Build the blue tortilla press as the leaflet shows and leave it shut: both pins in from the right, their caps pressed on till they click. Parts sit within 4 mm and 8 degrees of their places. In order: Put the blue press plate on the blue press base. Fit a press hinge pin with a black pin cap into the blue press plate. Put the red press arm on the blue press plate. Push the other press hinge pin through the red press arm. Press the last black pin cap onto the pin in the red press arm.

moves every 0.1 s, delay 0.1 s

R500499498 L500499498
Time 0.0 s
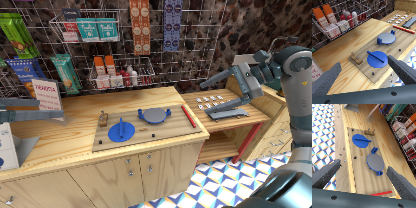C535 R550567361428563527509470595128e638595316 L407566343535556575590501457128e353591245

B501496500
B504487498
L501499500 B508474496
B512461495
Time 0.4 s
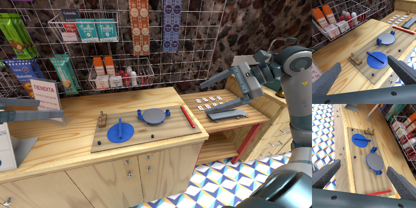C534 R551567361428564528509470595128e639595317 L408566343535556575590501457128e354591246

B515450494
R504501502 B517444493
B518441492
B518441492
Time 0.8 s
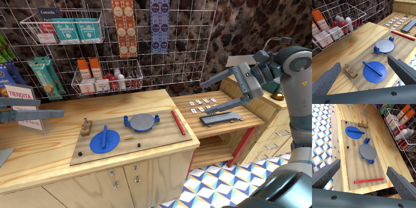C535 R550568361428564527509470595128e638595315 L407566343535557575590501457128e353591245

B517444493
B515450494
B512459495
B509471496
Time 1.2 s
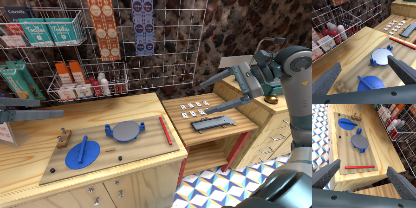C535 R550568361427563527509470595128e637594315 L407566342535557574590501457128e352591244

B505484497
hold
hold
hold
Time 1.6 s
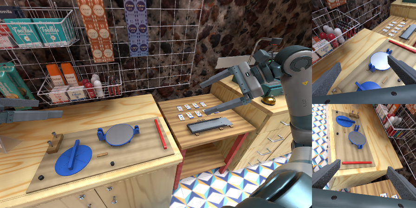C535 R550567361428564527509470595128e638594316 L407566342535556575590501457128e352591244

hold
hold
hold
hold
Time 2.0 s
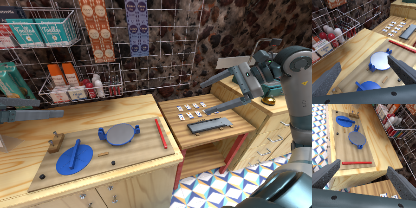C535 R550567361428563527509470595128e638595315 L407566343535557575590501457128e353591245

hold
R489505495499499501492 L498509498499496500487
R478512494498498502475 L498522500496492500460
R462523490496495504500 L497540501493485499470
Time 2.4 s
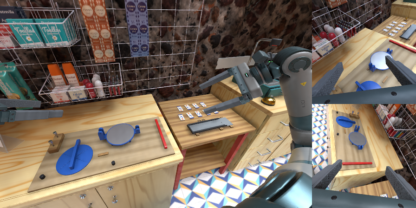C535 R547569361427563526509471595103e637596316 L407569343532558575592501460088e353592245

R451529488494494506483 L496552501490480499465
R444534485493492508500 L494564501488475499500
R441535484492492509483 L493569500487472500493
R440536483492491509500 L492572499487471501500
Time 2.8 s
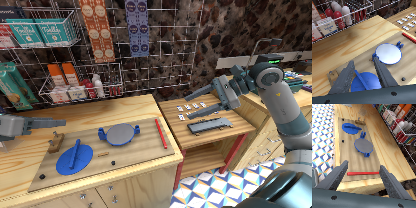C535 R529581356420559514503480598069e634601316 L405590344512568573599496487050e356600245

R440536482492491509483 L492572499488472501500
R440536482493492508500 L492570499490475502500
R441536481493493508488 L493566499492478502500
R441536481494494507500 L494554499494483502500e513519502
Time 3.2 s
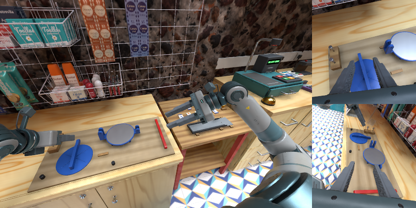C535 R508594351414552501494489599040e626611319 L403615344490577564598498519050e363610247

R441536480495494507500 L496539498496488501500e506507501
R441536480495495506500 L497521498e500499500
R441536479496496505500
R442536480497497504500
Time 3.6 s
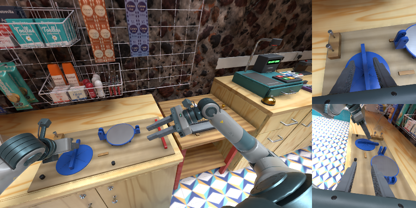C535 R488607344411545492488495599040e611625321 L402626344482579559596500529050e365612247

R442536480497497504500 L499499499500500500500
R442536481497498503500e447540489
R442536481498498503500e446538486
R443536482498498503500
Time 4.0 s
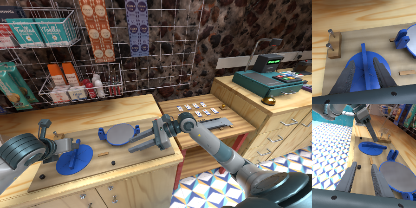C535 R468620338410541487485498599040e593639318 L402626344482579559596500529050e365612247

R447534484498498503500
R457528487498499502500
R469520491499499501500 L501498499
R483512495
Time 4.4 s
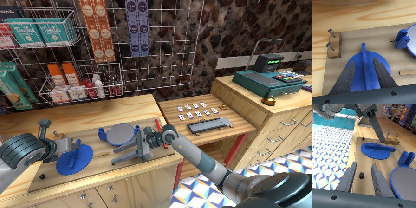C535 R452630333409538484483500599040e580647313 L402626344482579559596500529050e365612247

hold
hold
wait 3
R501498499
L501499499
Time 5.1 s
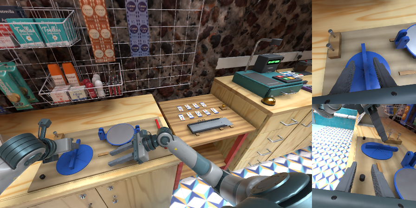C535 R450632333409538484483500599040e578648312 L402626344482579559596500529050e365612247

hold
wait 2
L501506499500500501489
R501500499500500501495 L502512499500500501482
R501506499 L502518499
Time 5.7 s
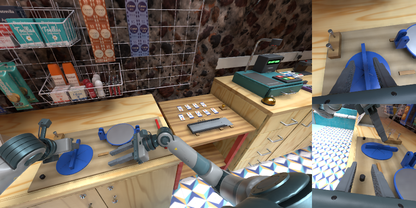C535 R450631333409538484483500599038e579648312 L402627344482579559596500529031e365613247

R501512499499500501496 L502519499500500500497
R501516499 L501519499
R501517499500500500497 L501517499500500500497
R501514500 L500513499
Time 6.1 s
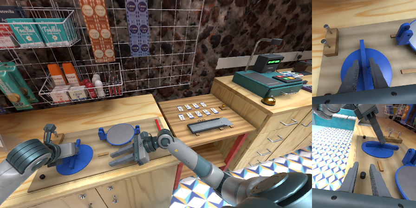C535 R450636333408537484483500598028e580649309 L402634344482579559596500529026e366616244

R500510500 L500509500
L500505499
R500502499 L501502499
hold
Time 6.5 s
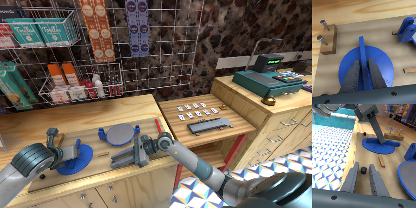C535 R450639333409537484483500598028e581649308 L402637344482579559596500529026e367617243

R501499499500500500496 L501499499500500500496
hold
R501499499500500500474 L501499499500500500478
hold
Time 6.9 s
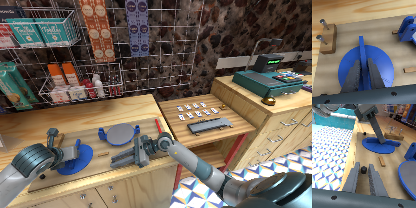C535 R450639333409537484483500599015e581649308 L402637344482579559596500529013e367617243

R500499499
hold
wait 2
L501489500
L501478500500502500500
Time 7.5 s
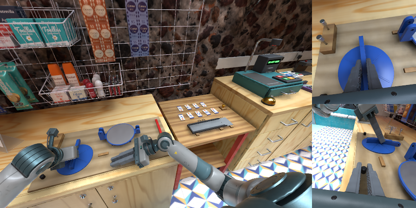C535 R450639333409537484483500599015e581649308 L403637344482579559596500529014e367617243

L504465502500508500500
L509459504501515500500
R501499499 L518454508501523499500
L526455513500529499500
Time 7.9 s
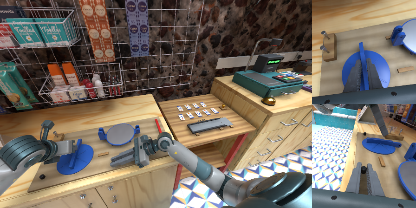C535 R450639333409537484483500598015e581649308 L405624345491579561599500514015e363610247

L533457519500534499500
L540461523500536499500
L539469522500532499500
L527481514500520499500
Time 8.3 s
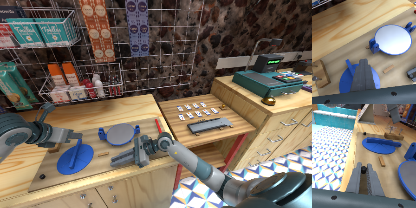C535 R450639333409537484483500599015e581649308 L418611353516579559597499474000e362600255

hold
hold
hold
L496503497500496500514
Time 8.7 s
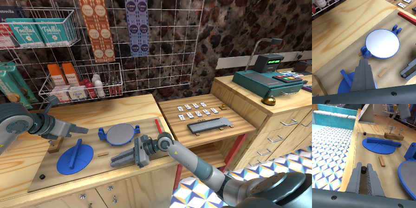C535 R450639333409537484483500599015e581649308 L421609354521579558594499467000e363599258

L492507495500492500533
L486514491500486500500
L480518488500480501522
L474524485500475501500
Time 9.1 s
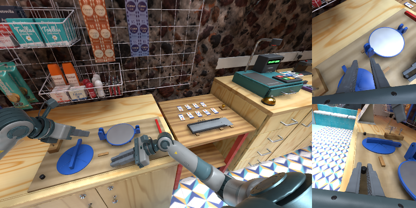C535 R450639333409537484483500598015e581649308 L416613352513579560598499481050e362602254

L471527483501471501500
L471526483501472501500
L475523484501476501500
L481517488500482500500
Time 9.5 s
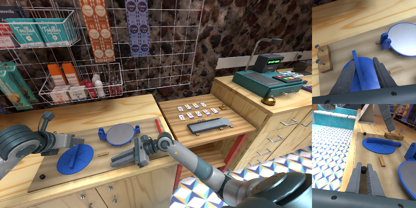C535 R450639333409537484483500598015e581649308 L406622347492579561599500513050e363608248

L487512491500488500500
L493506495500493501500
hold
L500500499
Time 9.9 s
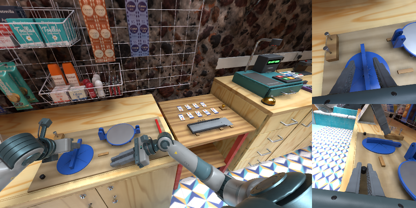C535 R450639333409537484483500599015e581649308 L403626345485578560597500524050e364611247

hold
hold
L501506499499500500489
L501513499499500499482
L501518499
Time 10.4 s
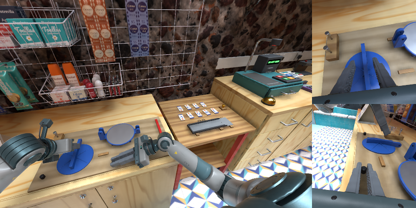C535 R450639333409537484483500599015e581649308 L403628345485579559597500524032e364612246

L500519499500500500497
L501518499
L501517499500500500497
L501513499
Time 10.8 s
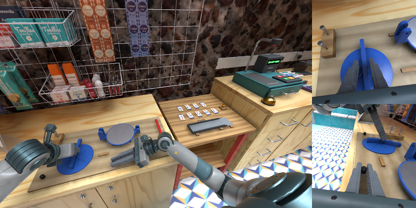C535 R450639333409537484483500599015e581649308 L403634345485579559597500524026e365615244

L500510499
L500505499
hold
hold
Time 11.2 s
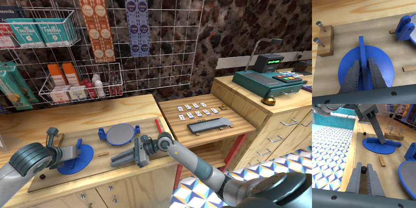C535 R450639333409537484483500599015e581649308 L403637345485579559597500524026e365616242

L501499499500500500496
hold
L501499499500500500478
hold
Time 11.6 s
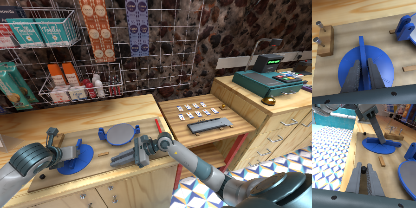C535 R450639333409537484483500599015e581649308 L403637345485579559597500524013e365616242

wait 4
L500488499500501500500
L501476500500503500500
L506461504501509500500
L514454508501517500500
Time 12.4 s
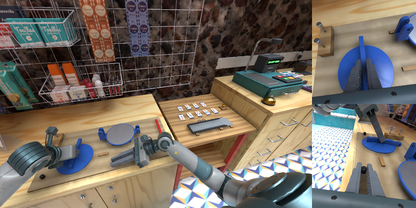C535 R450639333409537484483500599015e581649308 L403633345487580559598500522014e364613244

L524447514501527501500
L534445520501534501500
L543448526501538501500
L550455529501539500500
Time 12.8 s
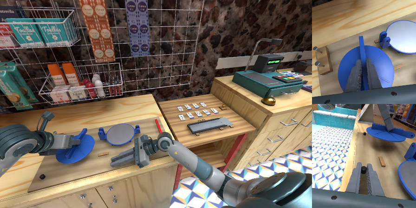C535 R451639333409537484483500599015e581649308 L412616350506580560599500489014e362601253

L556464532501539499500
L560473534500539499500
L563484535499539498500
L564495536497539498500
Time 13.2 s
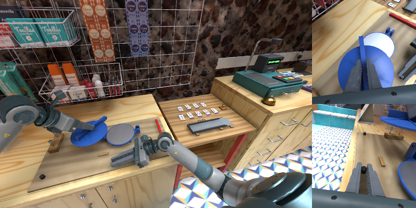C535 R450639333409537484483500599015e581649308 L431605362534580550583499445014e369593270

L561509535496539497500
L556521532495538496500
L543533524494534495500
L528539515494529496500
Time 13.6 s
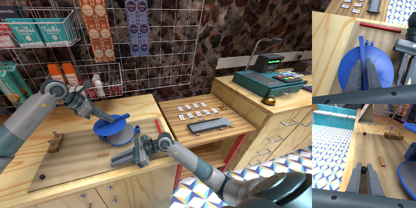C535 R450639333409537484483500599015e581649308 L451610374555580523548491413014e386589288

L511536506495521497500
L501527499496514498500
L496514497498507499500
L497505497
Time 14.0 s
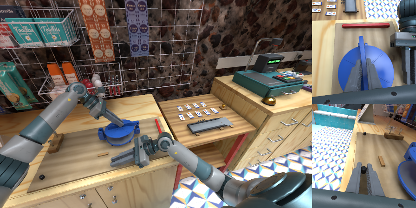C535 R450639333409537484483500599015e581649307 L456622376562579502524484404014e395589294

hold
hold
hold
L500497498500500499500
L500498498
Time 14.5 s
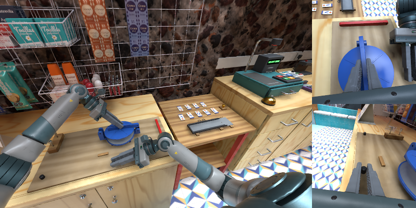C535 R450639333409537484483500599015e581649308 L456623376562579501523484404014e395589294

L499499498
L499500497500500499500
L499501497
L500501498
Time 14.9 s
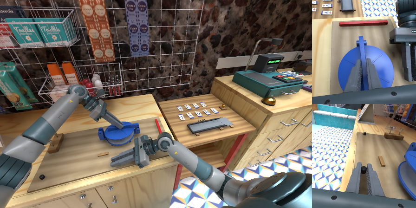C535 R450639333409537484483500599015e581649308 L455624376563578501523483404014e395590294

L499501499501500499500
L499501500502500500500
L499501499505500501500
L500501498508500502500
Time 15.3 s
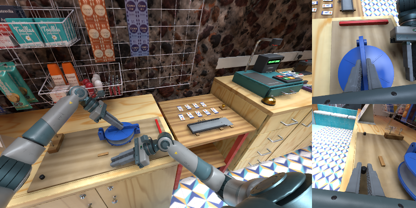C535 R450639333409537484483500599015e581649308 L455625376562578503523486404014e394591293

L500503497510500502500
L500504496510500502500e492516488
L500506496508500501500
L501506497
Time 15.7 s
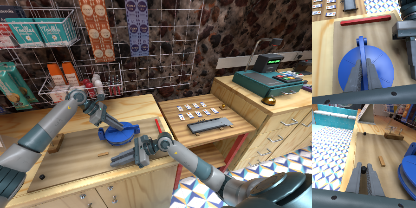C535 R450639333409537484483500598015e581649308 L456627376560579512523498403014e391596289

L500506498502501500500
L500505498501501500500
hold
L499500498
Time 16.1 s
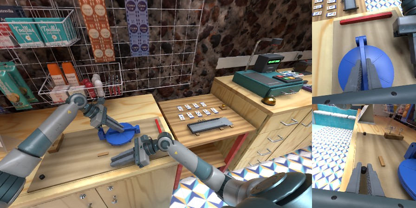C535 R450639333409537484483500599015e581649308 L456630375560579514523500403014e391598287

hold
hold
hold
L500500498500500500522
hold
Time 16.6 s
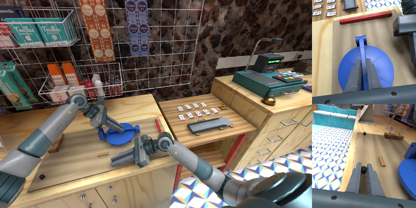C535 R450639333409537484483500599015e581649308 L456630376560579514523500403031e391598288

hold
hold
R500494499 L499494499
R501485500498501499500 L498484498
R505476505494501498500 L492475498501497499500
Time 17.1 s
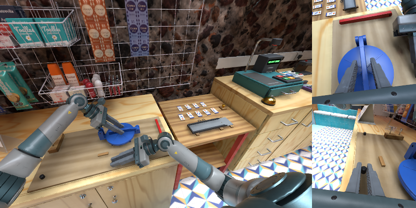C535 R450638333409537484483500599015e580649309 L455629375560579514523500403036e390597288

R513472514487502496500 L483470497502493497500
R521471526479503494500 L467472497504488494503
R529472539472505492500 L450475496505483492500
R532474549469506490500 L436481495506479490500
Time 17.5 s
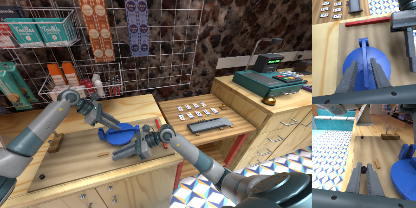C535 R455629339410539480486518597015e581643319 L448620375561576522532502405039e382597281

R533476555468507488500 L430485494507477490500
R531479557468507485500 L427490494507476490500
R528482557468508483500 L426494494508476490500e472521448
R524486557470509480500 L425498495508476491500e478522448
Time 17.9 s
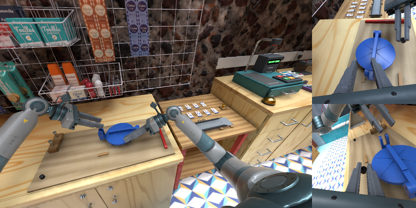C535 R467621359414543471500556583015e583631333 L424615374560566545557503418039e369603263

R520491555471509478500 L425502495508476491500
R515495551473509476500e476459541 L424504495508475492500
R511500547475509475500 L424508495508475493500
R506506541476509473500 L425509495508475494500
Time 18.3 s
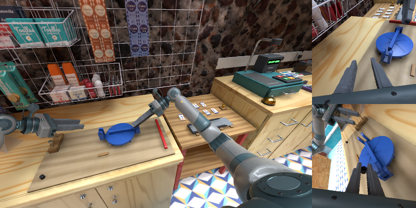C535 R474619378423552462525579557015e577617348 L397616372550555567579503439039e363610245

R502512534477509472500 L427509494508477494500
R500518525479509473500 L435508495507480495500
R499523516483509476500 L449506495505485496500
R499524508487507481500 L468503497503490498500
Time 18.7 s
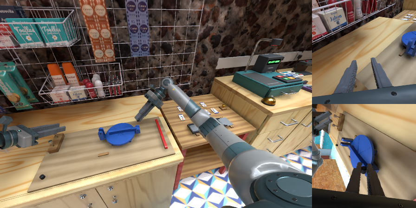C535 R475624390438562453555578530015e565605357 L373620371533546583593501462039e361614233

R500522502490505487500 L484501498
R500515499494504492500
hold
R500502499
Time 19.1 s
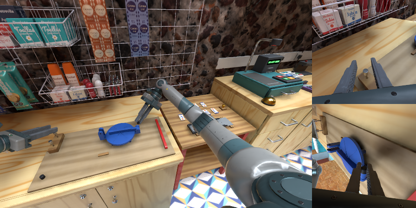C535 R474631391444566449568571517015e561604358 L366621370529544585595500468039e361614232

hold
hold
hold
L501504499500499500496
L502510499500499499492
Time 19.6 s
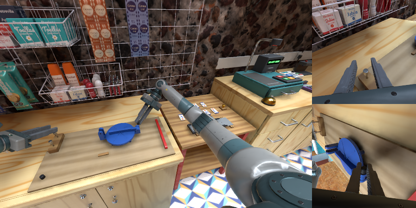C535 R474631391445566449569571517015e561604358 L366621370529544585595500468039e361614232

L502515499
L501515499500500500497
L500512499
L500508499
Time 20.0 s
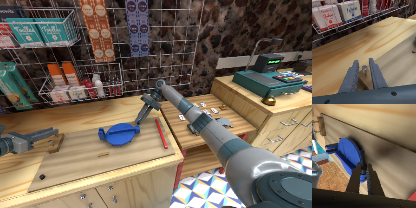C535 R474631391444566449569571517015e561604358 L367626370528544585595500469028e362617231

hold
L501501499
hold
L501499499500500500496
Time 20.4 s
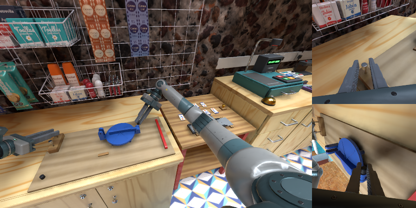C535 R474631391444566449569571517015e561604358 L367628370528544585595500469028e362617231

hold
L501499499500500500476
hold
hold
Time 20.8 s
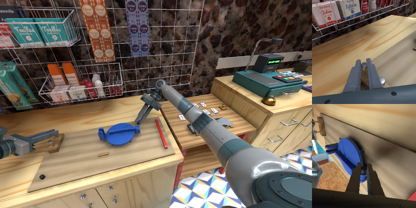C535 R474631391444566449569571517015e561604358 L367628370528544585595500469014e362617231

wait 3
L500489499
L500479499
L500470499
L502469498500501501500
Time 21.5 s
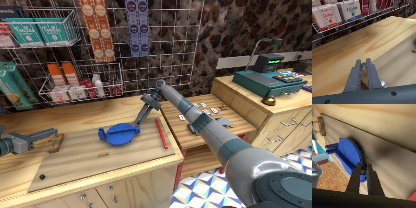C535 R474631391444566449569571517015e561604358 L367622370528544585595500469014e361615231

L507475496500506505500
L514483493499511510500
L526491489498518516500
R501499499 L537496484498523521500
